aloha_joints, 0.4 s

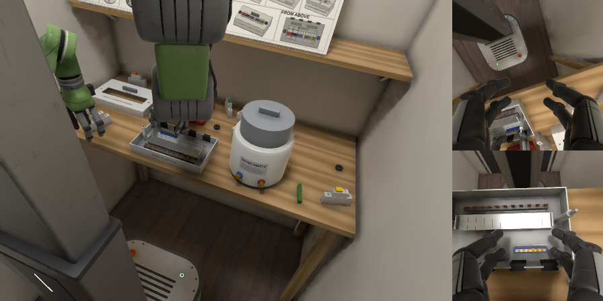R joints -29 12 35 41 136 145 64, 396 43 835, -44 0 -90, 0 100 0, 80, tips 19 -48 147, 18 48 147, -18 48 147, -18 -48 147. L joints -3 -61 35 134 127 139 18, 195 191 918, 0 0 -100, 38 93 0, 57, tips 18 37 146, 18 -36 147, -18 -37 147, -18 37 146. Torso joints 769. Base. Camera -254 -377 1442, 70 20 -68, 35 -93 8
[-0.057, -1.067, 0.620, 2.340, 2.214, 2.425, 0.314, 0.45, 0.018, 0.037, 0.146, 0.018, -0.036, 0.147, -0.018, -0.037, 0.147, -0.018, 0.037, 0.146, -0.513, 0.218, 0.616, 0.710, 2.370, 2.524, 1.123, 0.63, 0.019, -0.048, 0.147, 0.018, 0.048, 0.147, -0.018, 0.048, 0.147, -0.018, -0.048, 0.147, 0.769, 0.000, 0.000, 0.000]

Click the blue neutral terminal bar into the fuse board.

[-0.060, -1.068, 0.616, 2.344, 2.216, 2.422, 0.319, 0.46, 0.018, 0.037, 0.146, 0.018, -0.036, 0.147, -0.018, -0.037, 0.147, -0.018, 0.037, 0.146, -0.557, -0.011, 0.739, 0.937, 2.278, 2.466, 1.193, 0.63, 0.019, -0.048, 0.147, 0.018, 0.048, 0.147, -0.018, 0.047, 0.147, -0.018, -0.048, 0.147, 0.769, 0.000, 0.000, 0.000]
